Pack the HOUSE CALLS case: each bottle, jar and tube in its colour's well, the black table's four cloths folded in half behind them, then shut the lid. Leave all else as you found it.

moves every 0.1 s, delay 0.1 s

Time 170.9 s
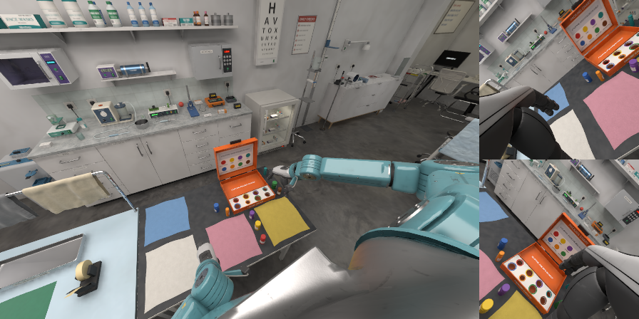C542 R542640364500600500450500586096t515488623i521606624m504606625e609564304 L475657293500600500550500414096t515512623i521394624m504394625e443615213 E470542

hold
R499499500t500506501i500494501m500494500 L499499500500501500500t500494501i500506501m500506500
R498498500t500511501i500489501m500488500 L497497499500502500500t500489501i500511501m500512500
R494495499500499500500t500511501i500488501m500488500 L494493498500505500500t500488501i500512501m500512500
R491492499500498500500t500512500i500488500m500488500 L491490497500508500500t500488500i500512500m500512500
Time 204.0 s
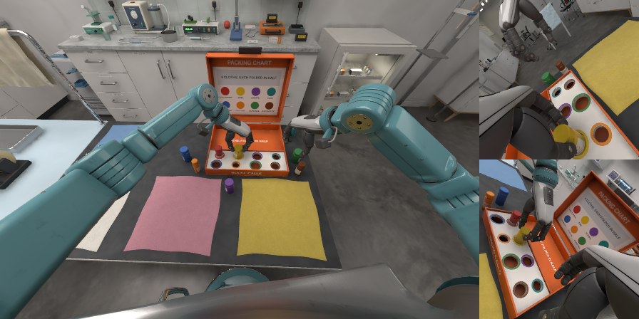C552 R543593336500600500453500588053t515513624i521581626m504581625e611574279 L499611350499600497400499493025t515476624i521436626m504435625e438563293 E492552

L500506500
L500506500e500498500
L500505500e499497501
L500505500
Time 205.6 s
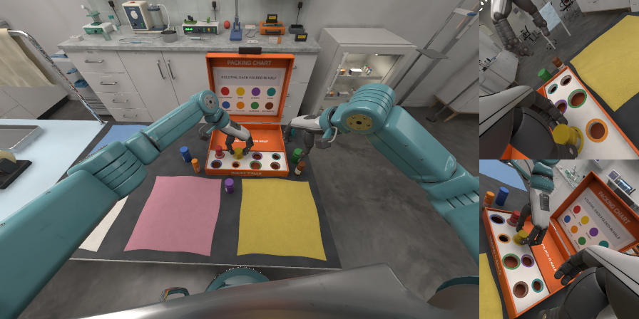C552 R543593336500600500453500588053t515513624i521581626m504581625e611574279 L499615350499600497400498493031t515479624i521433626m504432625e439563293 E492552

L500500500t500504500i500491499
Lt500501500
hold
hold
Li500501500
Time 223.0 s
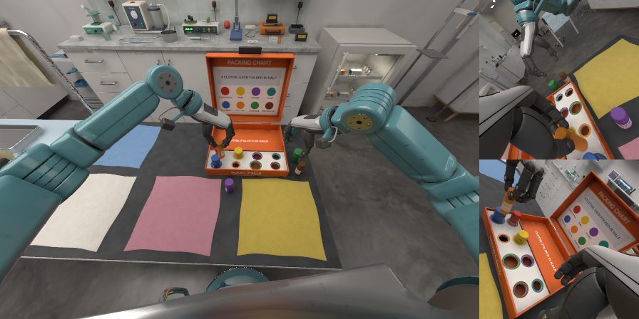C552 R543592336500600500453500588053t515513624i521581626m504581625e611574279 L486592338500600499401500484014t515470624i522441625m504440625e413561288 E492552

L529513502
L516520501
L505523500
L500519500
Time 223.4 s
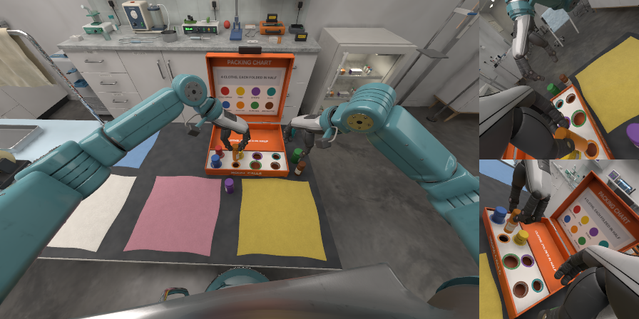C552 R543592336500600500453500588053t515513624i521581626m504581625e611574279 L496598339500600499401499484014t515470624i522441625m504440625e421561291 E492552

L499512500
L500506500
hold
hold
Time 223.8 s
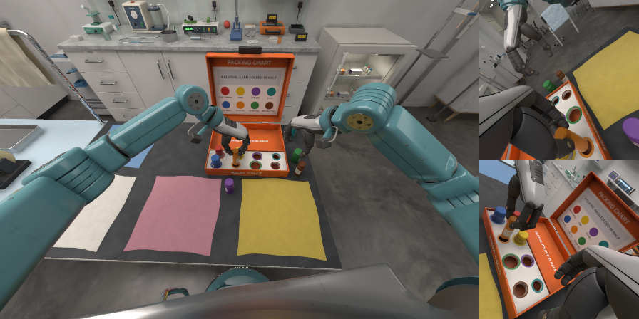C552 R543592336500600500453500588053t515513624i521581626m504581625e611574279 L496603339500600500401500484014t515470624i522441625m504440625e422565290 E492552

hold
L500501500501500500500
L500503500501500501500
L499504500
L500503499
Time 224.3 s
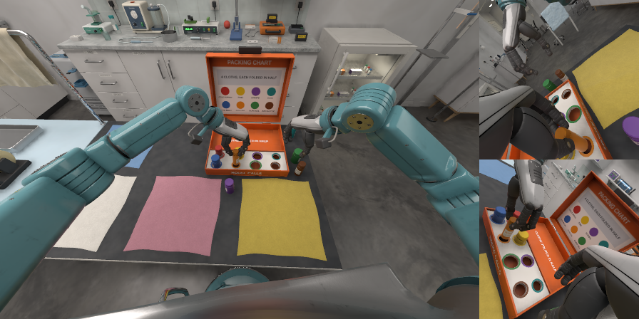C552 R543592336500600500453500588053t515513624i521581626m504581625e611574279 L496603339499600500401499484014t515470624i522441625m504440625e421565289 E492552

L500504499
L500505500
L500506500
L500506500
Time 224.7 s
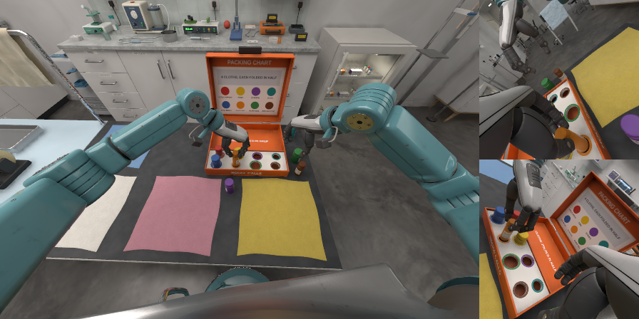C552 R543592336500600500453500588053t515513624i521581626m504581625e611574279 L496605339499600500401499484014t515470624i522441625m504440625e422566289 E492552

L500506500
L500506500
L500506500
L500505500
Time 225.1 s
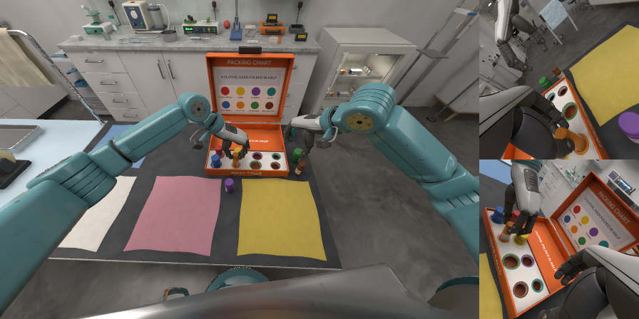C552 R543592336500600500453500588053t515513624i521581626m504581625e611574279 L496608339499600500401499484014t515470624i522441625m504440625e422567289 E492552

L500505500
L500506500
L500506500
L500506500
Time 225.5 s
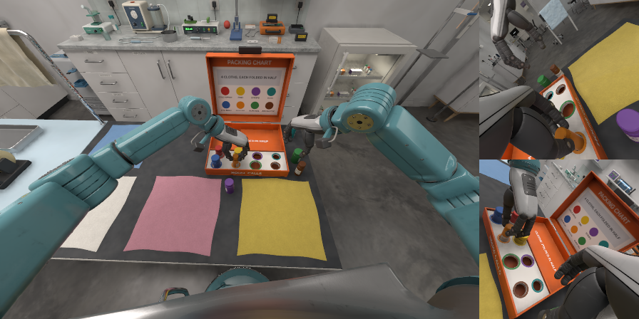C552 R543592336500600500453500588053t515513624i521581626m504581625e611574279 L496610339499600500401499484014t515470624i522441625m504440625e422568288 E492552

L500506500
L500505500
hold
L500501501
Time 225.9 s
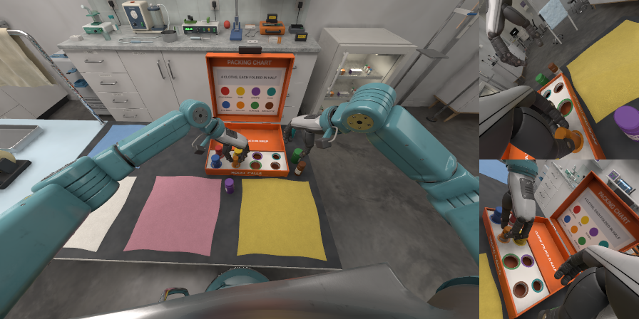C552 R543592336500600500453500588053t515513624i521581626m504581625e611574279 L496612339499600500401499484014t515470624i522441625m504440625e422569288 E492552

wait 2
L500501500t501490498i499506498m501503499
Lt500497499i500502499m500501499
Lt500501500i500499500m500499500
Lt500501500i500499500
Lt500501500i500498500m500498500
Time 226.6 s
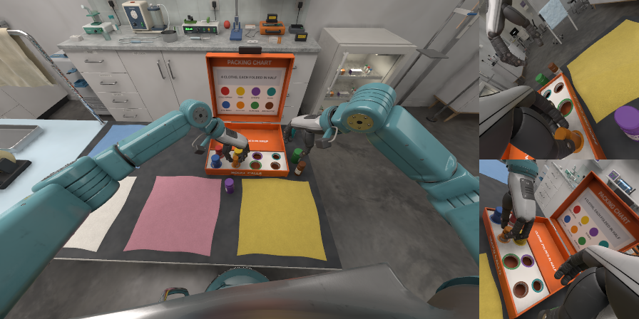C552 R543592336500600500453500588053t515513624i521581626m504581625e611574279 L496612339499600500401499484017t515472624i522440625m504439625e422569288 E492552

Lt500502500i500497500m500497500
Lt500506500i500492500m500492500
Lt500509500i500488500m500489500
L500500500t500506500i500491500
hold
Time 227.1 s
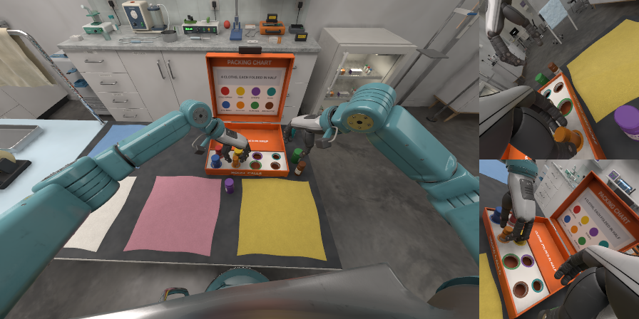C552 R543592336500600500453500588053t515513624i521581626m504581625e611574279 L496613339499600500401499484030t515477624i522432625m504432625e422569288 E492552

hold
hold
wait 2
L500496500t500505500i499494500m500494500
L500491500
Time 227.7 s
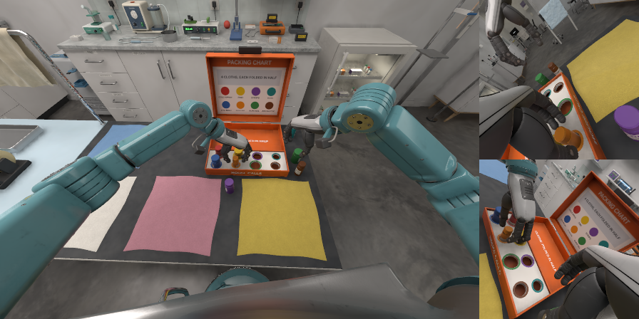C552 R543592336500600500453500588053t515513624i521581626m504581625e611574279 L496613339499600500401499484038t515480624i522427625m504427625e422569288 E492552

L500483500t500505500i500495500
L499477499500499501500
L493476496500495500500
L485479493500491500500
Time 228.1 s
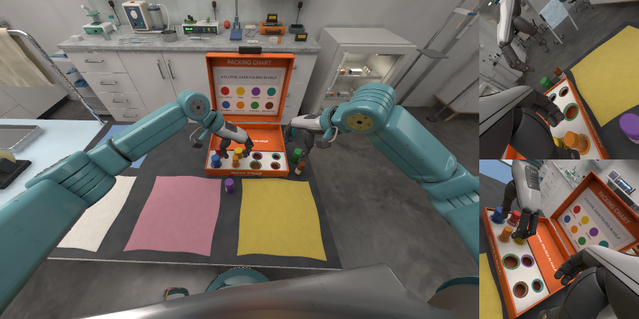C552 R543592336500600500453500588053t515513624i521581626m504581625e611574279 L496605339499600501401499483049t515486624i521421625m504421625e422566289 E492552

L478487489500488500500e471496490
L474494488500486500500
L472498486500484499500
L472498486500484499500
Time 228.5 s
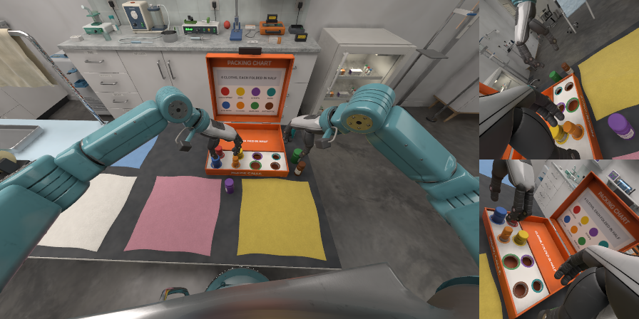C552 R543593336500600500453500588053t515513624i521581626m504581625e611574279 L486600334499600501406499465050t515486624i521421625m504421625e410565285 E492552

L472497486499484499500
L472497486499484500500
L473498487500484500500
L475499487500484500500
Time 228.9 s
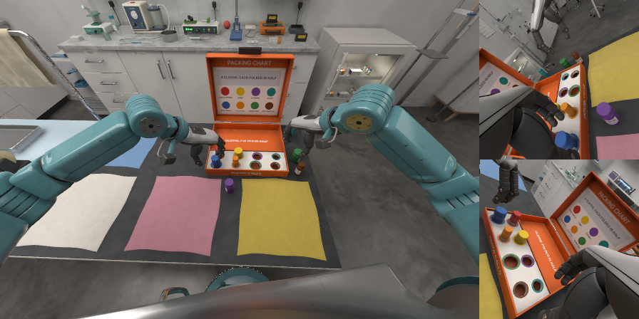C552 R543593336500600500453500588053t515513624i521581626m504581625e611574279 L474599328500600501418500443050t515486624i521421625m504421625e398567277 E492552

L478501488499484500500
L481503489499484500500
L483504490500484500500
L484504489500484500500
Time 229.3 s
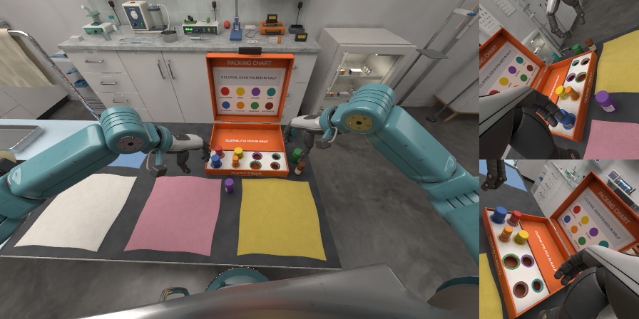C552 R543593336500600500453500588053t515513624i521581626m504581625e611574279 L465600323500600500433500425050t515486624i521421625m504421625e389567269 E492552

L483504489500484500500
L483504489500484500500
L483504489500484501500
L484503490500484501500
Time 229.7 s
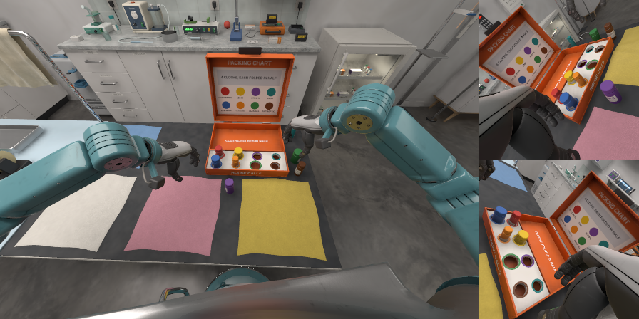C552 R543593336500600500453500588053t515513624i521581626m504581625e611574279 L458601319500600501453501412050t515486624i521421625m504421625e385569262 E492552

L483504490500484500500e491499489
L483504489500484500500
L483504489499484500500
L484503489499484500500
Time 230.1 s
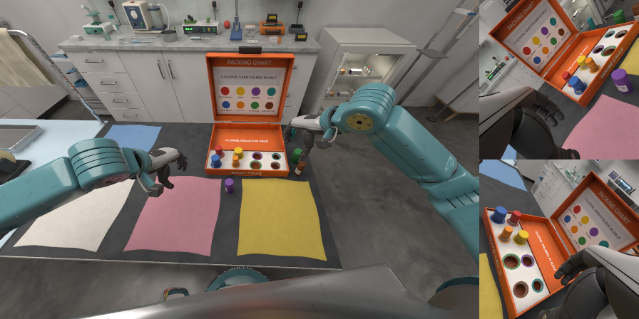C552 R543592336500600500453500588053t515513624i521581626m504581625e611574279 L451602314500600501475501403050t515486624i521421625m504421625e381568257 E492552

L484503489500484500500
L484504490500485500500
L486504491500487500500
L489503493500489501500
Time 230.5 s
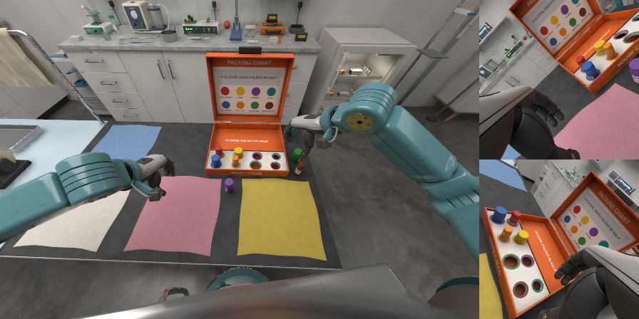C552 R543592336500600500453500588053t515513624i521581626m504581625e611574279 L444604310500600501498501400050t515486624i521421625m504421625e379569253 E492552

L492501495500493501500
L495501497500496500500
L498501499500498500500
hold
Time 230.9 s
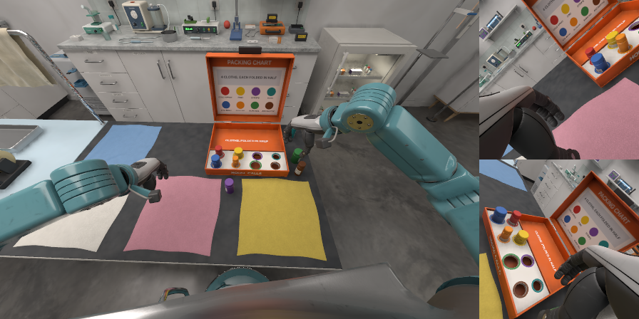C552 R543592336500600500453500588053t515513624i521581626m504581625e611574279 L441605308500600501507501400050t515486624i521421625m504421625e378569250 E492552

hold
hold
R501500504500501500500t500502500i500497500m500497500
R503501509500502500500t500503500i500498500m500499500
R506503516500503500500t501510499i500493499m500497499
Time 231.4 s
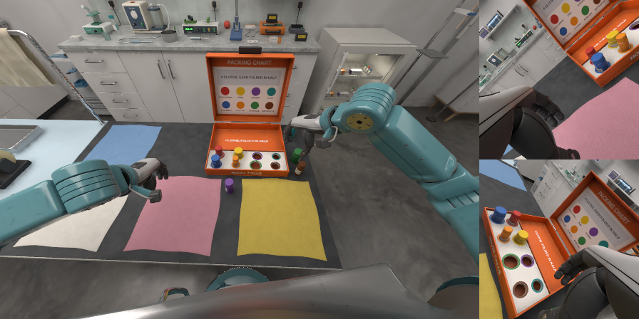C552 R543592336500600500454500589053t515513624i521581626m504580625e611574280 L441605308500600501508501400050t515486624i521421625m504421625e378570250 E492552

R509504524500505500500t500501500i500498500m500499500
R512504534500507500500i500501500
R513505542500508500500i500502500
R515506546501509500500
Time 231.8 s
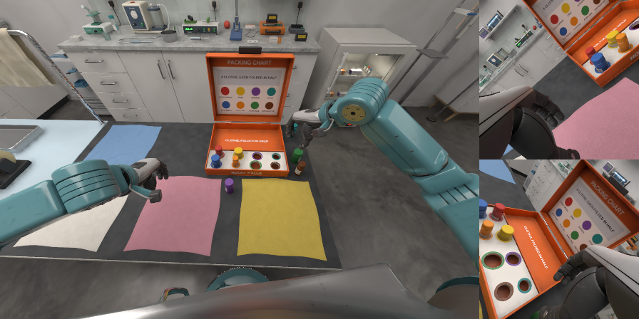C552 R547594346500600499460501592046t515517624i521577625m504578625e609574282 L441605308500600501507501400050t515486624i521421625m504421625e378570251 E492552

R515506546501509500500
R516506545501509500500
R515507545501509499500
R514509544501509499500
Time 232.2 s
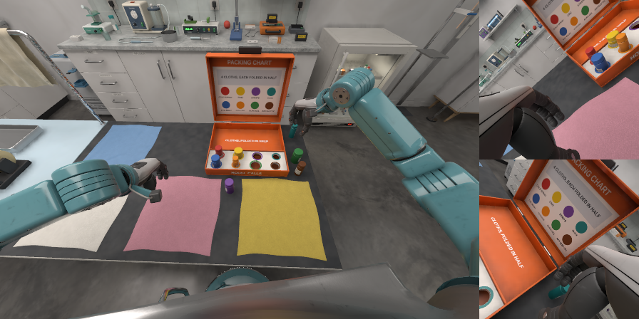C552 R553596365499600499472501596048t515515624i521578625m504578625e602574289 L441605308499600501507501400050t515486624i521421625m504421625e378570251 E492552

R511512541501509500500
R507516533501507500500
R503518523501504499500
R500515514
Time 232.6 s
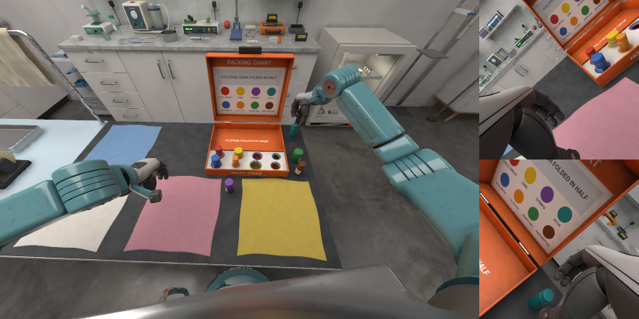C552 R558601382500600499484501599048t515515624i521578625m504578625e593572296 L441605308499600501507501400050t515486624i521421625m504421625e378570250 E492552

R499510509501501500500
hold
hold
hold
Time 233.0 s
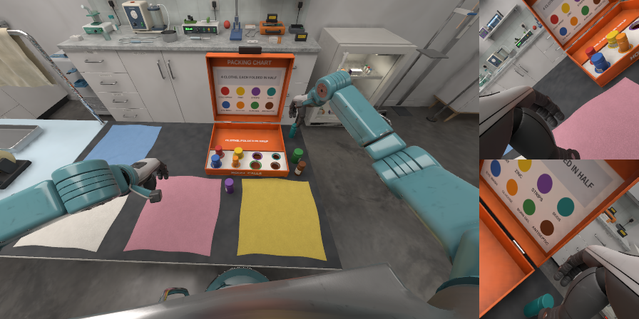C552 R558606387500600500486500599048t515515624i521578625m504578625e590572298 L441605308500600501507501400050t515486624i521421625m504421625e378570250 E492552

hold
R501505500t500501500
R501510500t500508499i500495500m500497500
R501512500t500503500i500498500m500498500
R501512500t500505500i500497500m500498500
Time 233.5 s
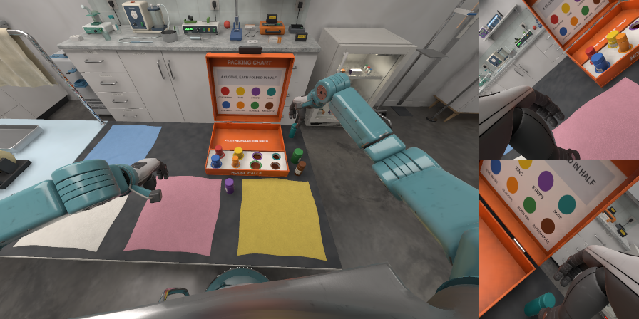C552 R558608387500600500486500599045t515517624i521577625m504578625e590573297 L441605308500600501507501400050t515486624i521421625m504421625e378570250 E492552

R501512500500501500500t501513498i500492499m500495499
R501511500t500501500i500499500m500499500
Rt500496500m500499500
hold
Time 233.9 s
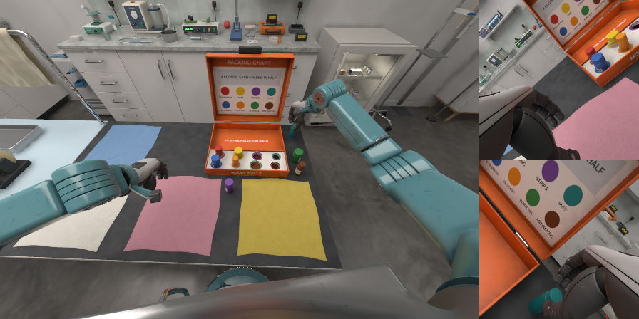C552 R558613387500600500486500599030t516527623i521571625m504574625e589575296 L441605308500600501507501400050t515486624i521421625m504421625e378570250 E492552

R500501500
hold
Rt500502500i500498500m500498500
Rt500504500i500496500m500495500
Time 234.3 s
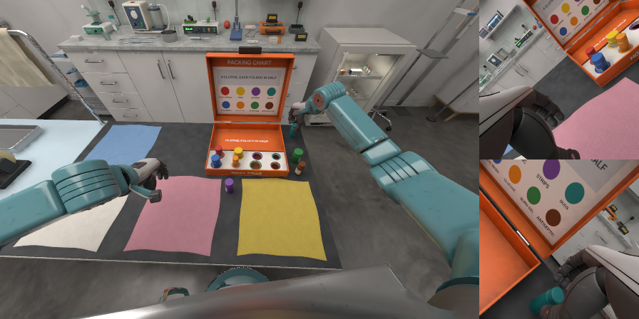C552 R558613387500600500487500599039t515520624i521574625m504574625e589575296 L441605308500600501507501400050t515486624i521421625m504421625e378570250 E492552

Ri500496500
Rt500504500i500496500m500495500
Ri500496500m500495500
Rt500503500i500496500m500495500
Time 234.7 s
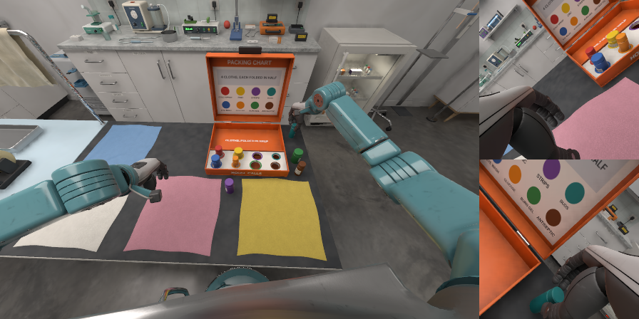C552 R558614387500600500486500599031t516524624i521570625m504569625e589575296 L441605308500600501507501400050t515486624i521421625m504421625e378570250 E492552

Rt500503500i500496500m500495500
Rt499503500i500496500m500495500
Rt499503500i500496500m500495500
Rt500503500i500496500m500495500
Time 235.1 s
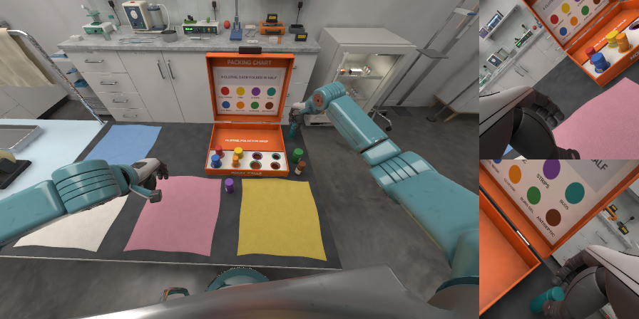C552 R558613387500600500486500599022t515527624i521565625m504563625e589575296 L441605308500600501507501400050t515486624i521421625m504421625e378570250 E492552

Rt500499500i500496500m500501500
Ri500495500m500501500
Ri500495500
Rt500501500i500499500m500499500
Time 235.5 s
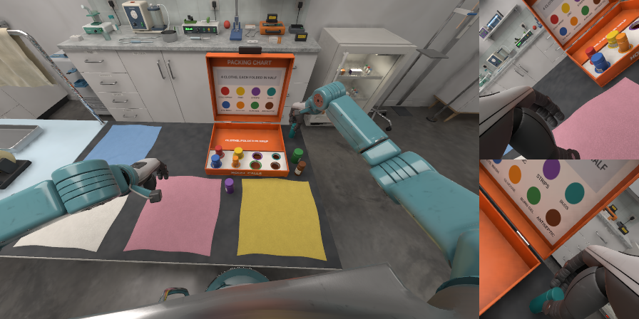C552 R558613387500600500486500599020t515526624i521560625m504562626e589575296 L441605308500600501507501400050t515486624i521421625m504421625e378570250 E492552

Rt500506499i500499499m500498499
Rt501508499i500498499m500497499
Rm500498499
Rt501507499i500496499
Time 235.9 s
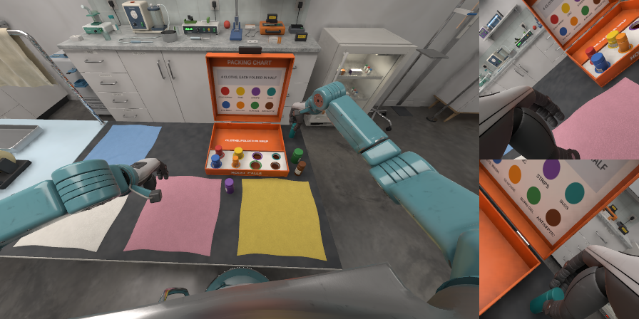C552 R558613387500600500487500599017t515528624i521559625m504561625e589575296 L441605308500600501507501400050t515486624i521421625m504421625e378570250 E492552

Rt500508498i499495498m500497499
Ri499494498
Rt500510498i499493498m500495499
R500499500
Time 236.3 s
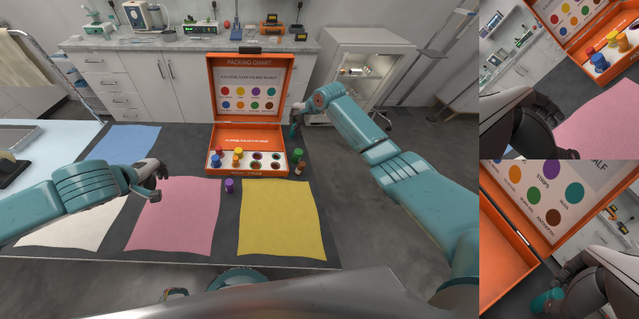C552 R558613387500600500487500599016t515529624i521559625m504561625e589575296 L441605308500600501507501400050t515486624i521421625m504421625e378570250 E492552

R500496500i500493498
R500492500t501511497
R500484500
R500476500m500495498
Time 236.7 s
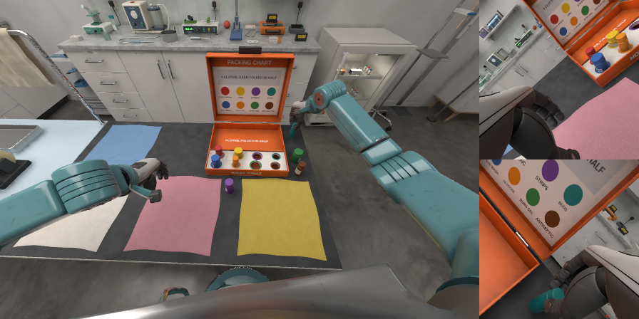C552 R558612386500600500487500599016t515528625i521558625m504560626e590575296 L441605308500600501507501400050t515486624i521421625m504421625e378570250 E492552

R500467499t501511497
R498464497500499500500i499493498
R492471488500496500500t501512497
R486484478500493500500i499492497
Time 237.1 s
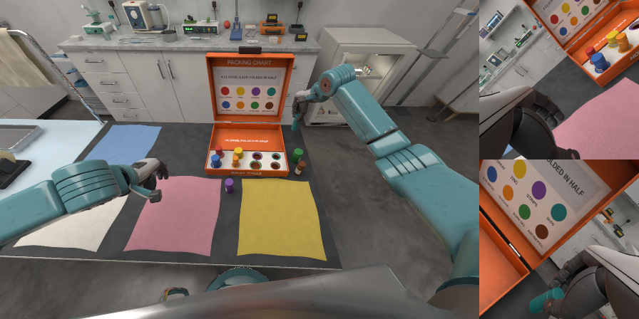C552 R558599386500600500486500599015t515529624i521558625m503560626e591571298 L441605308500600501507501400050t515486624i521421625m504421625e378570250 E492552

R481494470500491500500t500513497e513504489
R478499466500490500500
R477500464499490500500m501494497
R476501464499490500500t501513496
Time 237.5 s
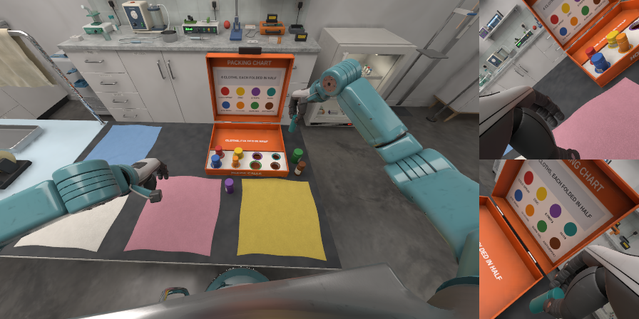C552 R551595375500600501474499597015t515529624i521558625m503560626e596572295 L441605308500600501507501400050t515486624i521421625m504421625e378570250 E492552

R476501464499490500500
R477501464500489500500
R478502465500489500500
R480505469499490500500
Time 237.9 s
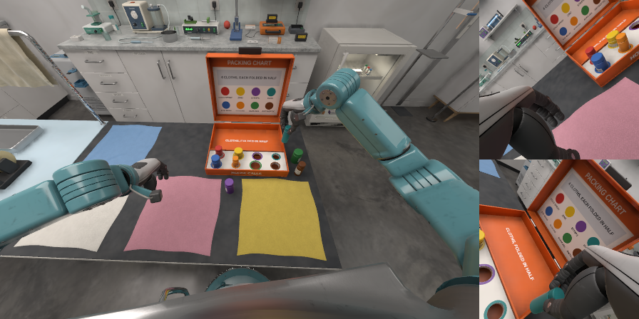C552 R541596359501600501460499592015t515529624i521558625m504560625e599576290 L441605308500600501507501400050t515486624i521421625m504421625e378570250 E492552

R486511479499494500500
R493516490
R497515497499499501500
R499510499
